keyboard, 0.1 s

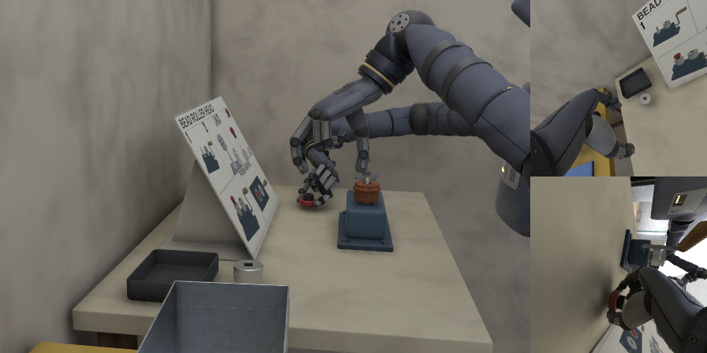R 116 392 1458, -54 65 -53, 70 0 -71, 22, tips 15 21 124, 16 71 125, 6 44 72, -10 40 64, -21 39 57. L 106 193 932, 0 100 0, 100 0 3, 72, tips 15 -3 124, 24 -90 125, 6 -91 125, -10 -40 66, -21 -39 59. Camera 1215, 0 22 97, 100 -2 0

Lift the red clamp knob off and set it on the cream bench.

R> r2 i3 e5 l4 x15 thumb 0 -2 1 index -1 2 0
